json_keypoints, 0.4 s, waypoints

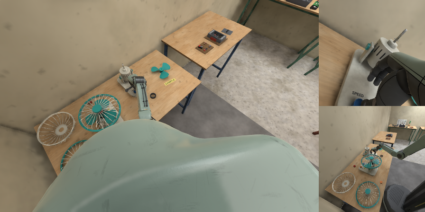R 755 -77 70, 12 1 -99, 99 9 12, 45, tips 19 24 149, 30 88 150, 8 89 150, -13 48 80. Base. Camera 87 -26 915, 42 -19 -89, -40 -92 0
{"arm": {"points": [740.7, -78.4, 189.6, 722.6, -80.0, 66.6, 787.3, -74.3, 74.4], "thumb": [19.1, 24.0, 149.0], "index": [30.4, 88.3, 149.5], "middle": [7.7, 88.9, 149.5], "ring": [-13.3, 48.3, 79.6]}, "base": [0.0, 0.0, 0.000]}

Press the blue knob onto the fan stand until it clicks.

{"arm": {"points": [740.4, -78.2, 168.7, 722.1, -79.8, 45.6, 787.0, -74.1, 53.4], "thumb": [19.0, 23.9, 148.4], "ring": [-13.3, 48.6, 78.9]}, "base": [0.0, 0.0, -0.001]}
